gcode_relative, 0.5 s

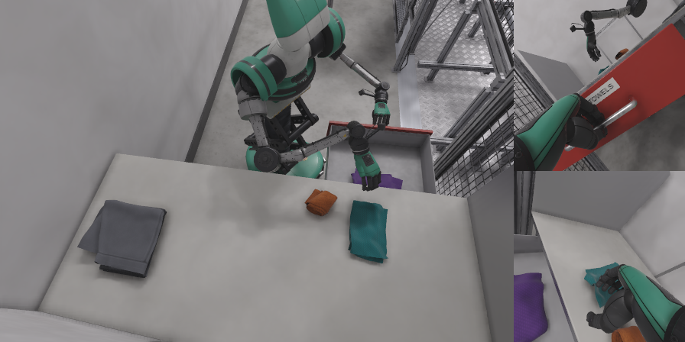R 571 -111 938, 8 -1 -100, 95 -31 8, 50, tips 15 14 124, 21 79 125, 4 79 125, -12 80 121, -28 82 109. L 394 281 722, 37 -52 -77, -44 63 -64, 0, tips 17 -40 123, 23 -53 125, 6 -52 125, -12 -56 121, -27 -55 109. Base. Camera 709 -722 1950, -40 29 -87, 68 72 -8

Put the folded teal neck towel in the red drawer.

T1 G91 G1 X32.5 Y-28.1 Z-2.1 A0.8 B2.2 C-17.0 S50.0
T2 G91 G1 X0.0 Y0.0 Z0.0 A0.0 B0.0 C0.0 S0.1
